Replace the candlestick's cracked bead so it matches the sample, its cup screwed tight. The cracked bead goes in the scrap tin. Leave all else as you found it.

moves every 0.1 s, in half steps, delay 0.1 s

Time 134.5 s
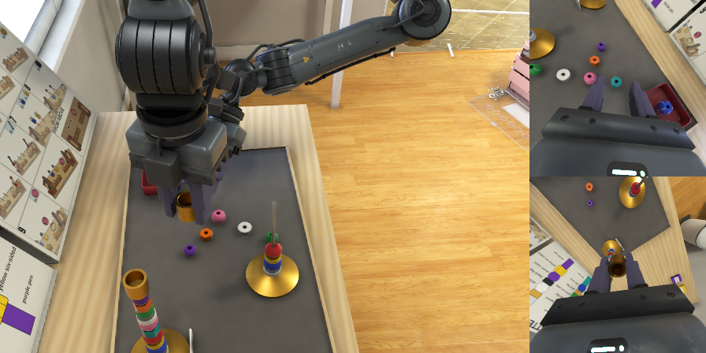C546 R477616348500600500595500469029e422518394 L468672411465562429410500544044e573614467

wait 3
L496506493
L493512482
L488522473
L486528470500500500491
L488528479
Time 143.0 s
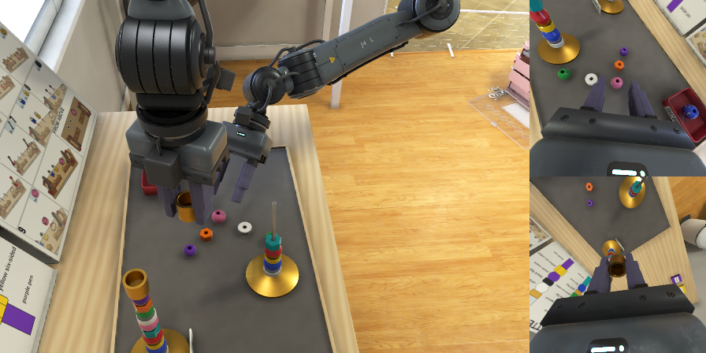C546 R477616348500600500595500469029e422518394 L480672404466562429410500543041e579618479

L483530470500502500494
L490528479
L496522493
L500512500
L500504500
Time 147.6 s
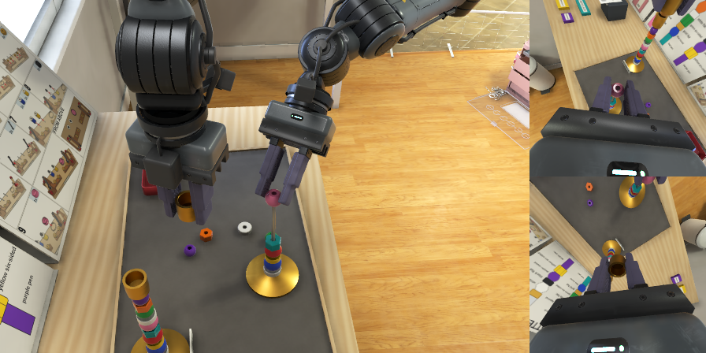C546 R477616348500600500595500469029e422518394 L503634368465562429410500544025e585598466

L501570502
L501572502
L500562500
L500542500
L500524500500498500511
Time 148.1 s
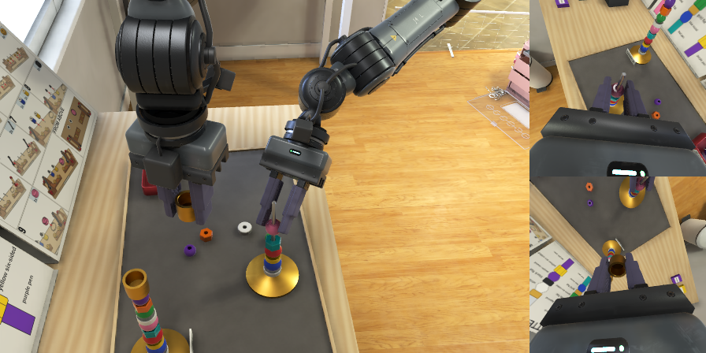C546 R477616348500600500595500469029e422518394 L503652368465562429410500544025e584605469

L500512500
hold
hold
hold
hold
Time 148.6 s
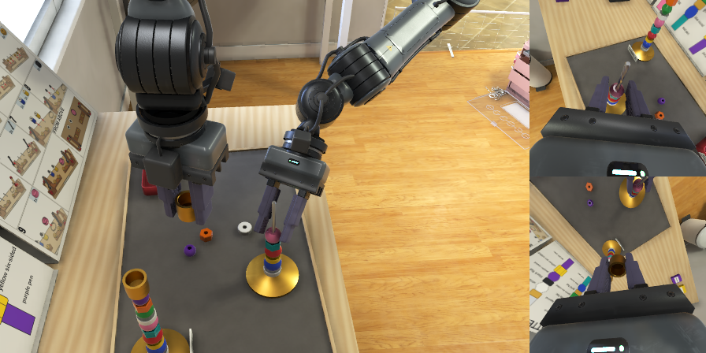C546 R477616348500600500595500469029e422518394 L503654368466562429410500543036e583606470

hold
hold
L505496509
L511494522
L517494543
L515498558500500500503
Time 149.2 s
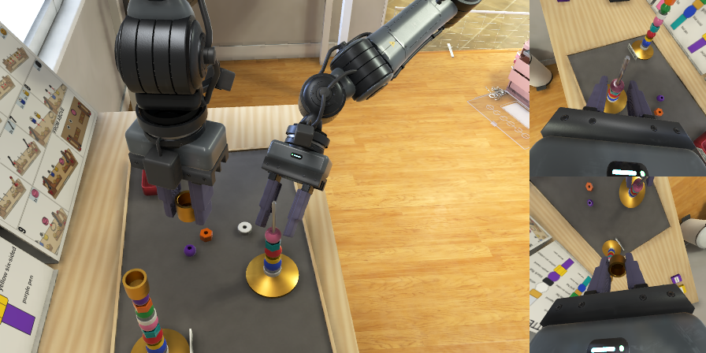C546 R477616348500600500595500469029e422518394 L505653373466562429410500543036e587605473

L494514565
L473532564500502500505
L457544567
L456550568500500500504
L460552562
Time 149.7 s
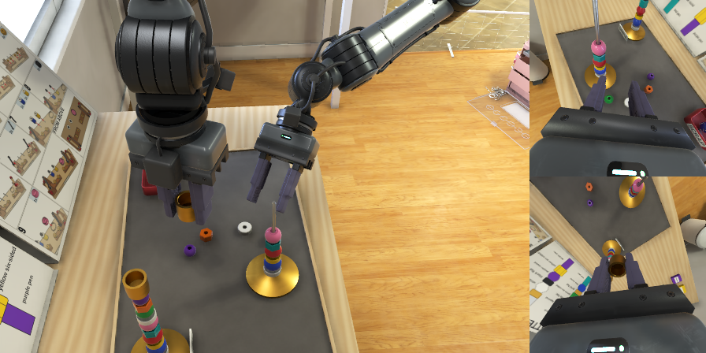C546 R477616348500600500595500469029e422518394 L498661392465562429410500544042e588611483

L467552548
L479542528
L493530511
L498516501
hold
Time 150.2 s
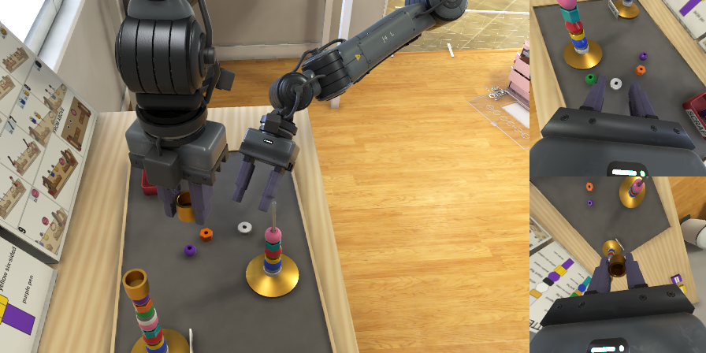C546 R477616348500600500595500469029e422518394 L493671399466562429410500544042e585617487

L500500500
hold
hold
hold
L496506493
L493514482
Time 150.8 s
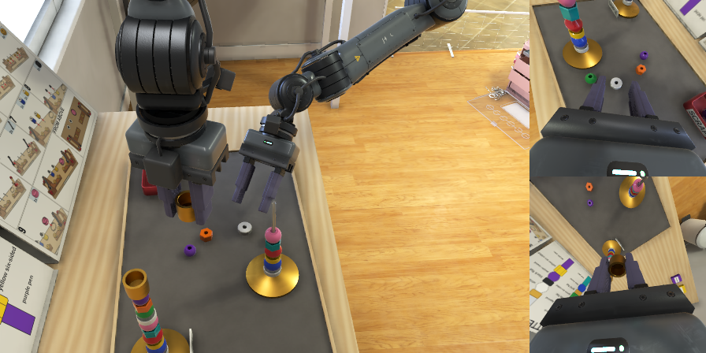C546 R477616348500600500595500469029e422518394 L493672398466562429410500544042e585617486

L488522473
L486530470498500501492
L490530479
L495524491
L499514498
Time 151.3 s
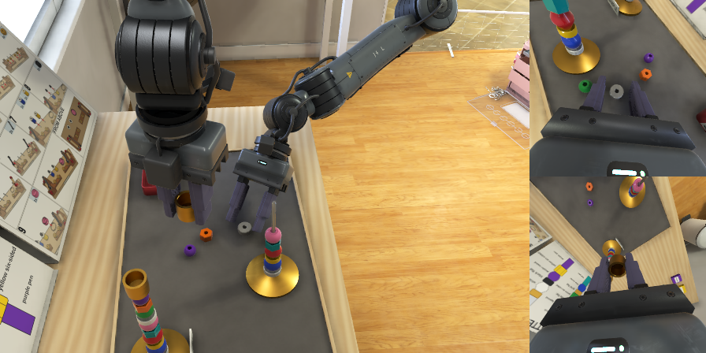C546 R477616348500600500595500469029e422518394 L490679392465561429410500544042e579620483

L500504500
hold
L500500500500500500483
L500500500
hold
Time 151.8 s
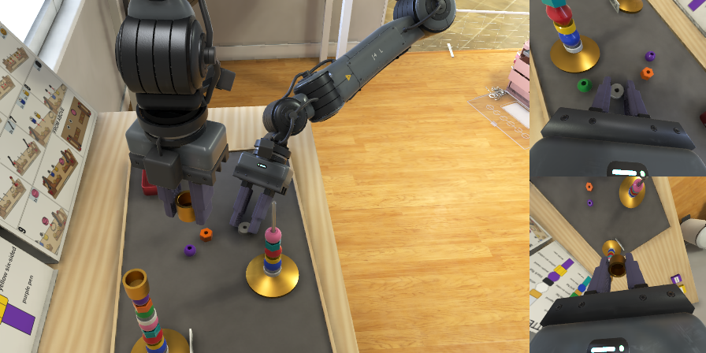C546 R477616348500600500595500469029e422518394 L490680392465561429410500544026e579620483

hold
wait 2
L500488500
L502472499
L503450497
L505430496
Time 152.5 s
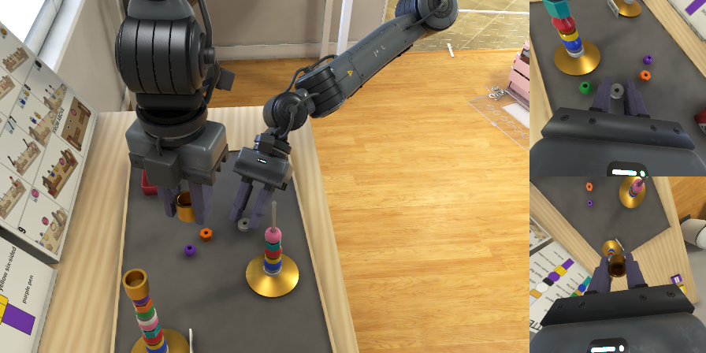C546 R477616348500600500595500469029e422518394 L490673392465561429410500544026e581618482

L514416486
L522412476
L530412467
L536416462502500499500
L539418459
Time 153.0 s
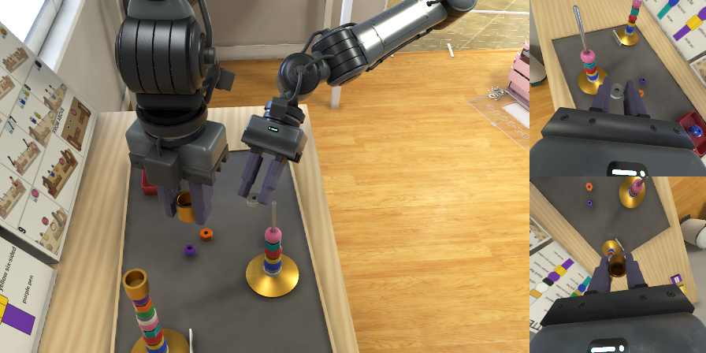C546 R477616348500600500595500469029e422518394 L497650385465561429410500544026e587608478

L538418461
L535424463
L530434467
L522452476
L513470487
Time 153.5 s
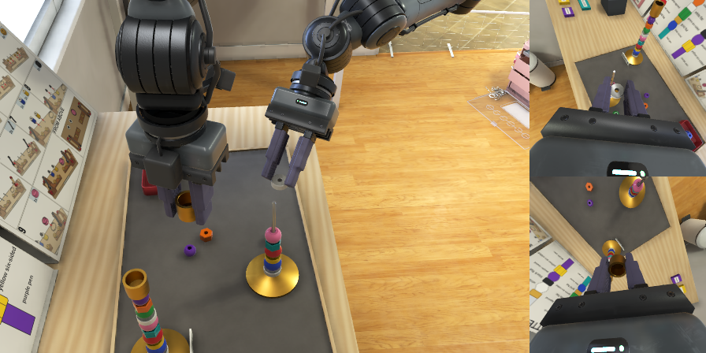C546 R477616348500600500595500469029e422518394 L506631376465562429410500544026e590598472

L505486493
hold
hold
hold
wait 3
L496502493
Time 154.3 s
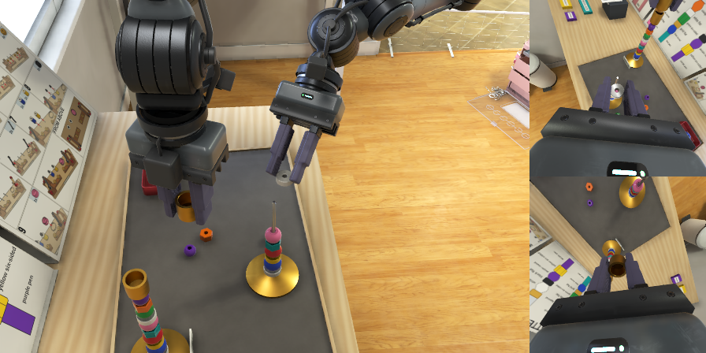C546 R477616348500600500595500469029e422518394 L506629376465562429410500544026e590597471

L493504485
L487504475
L483504467
L486504470
L492504481
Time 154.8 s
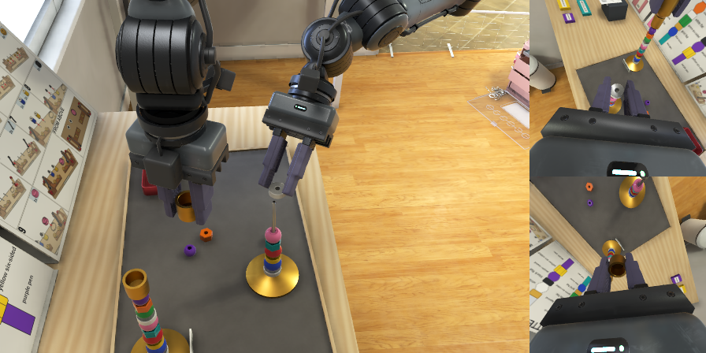C546 R477616348500600500595500469029e422518394 L503630369465562429410500544026e586597466

L498508491
L499514498
L500520500
L500526500
L500540500
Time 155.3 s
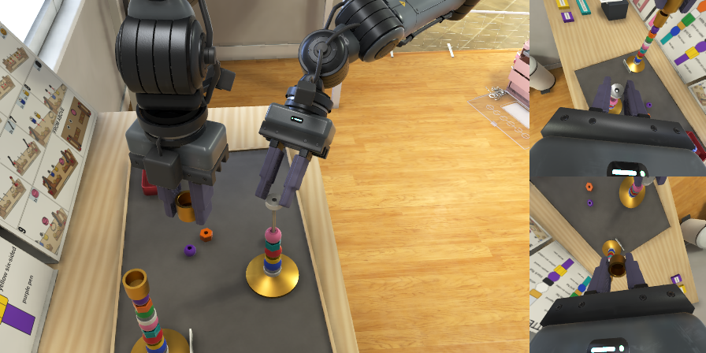C546 R477616348500600500595500469029e422518394 L503635368466562429410500544026e585599466

L500554500
L500554500
L500546500
L500534500
L500522500500500500510
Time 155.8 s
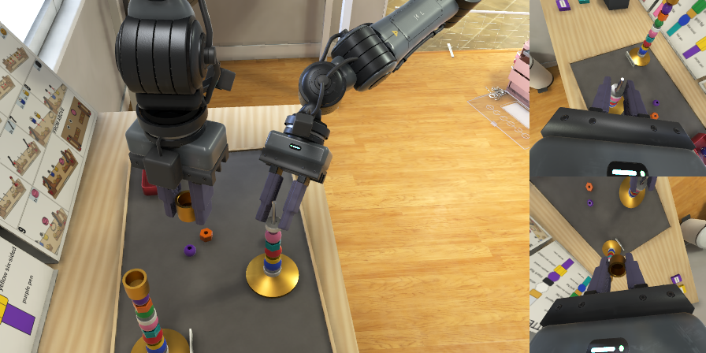C546 R477616348500600500595500469029e422518394 L503648368466562429410500544026e584605469

hold
hold
hold
hold
hold
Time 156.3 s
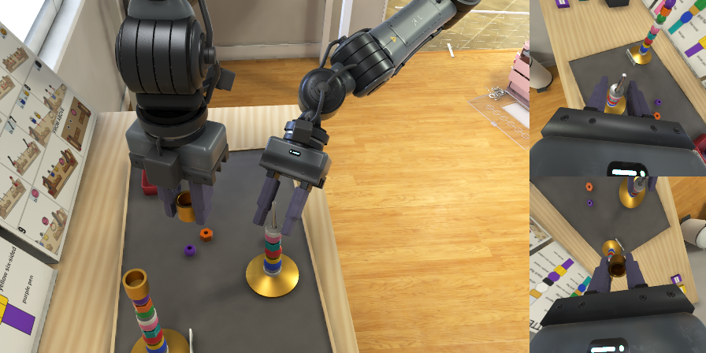C546 R477616348500600500595500469029e422518394 L503649368466562429410500544036e583605469

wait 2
L503498510
L510496521
L516494538
L521498550500500500503
L515520555
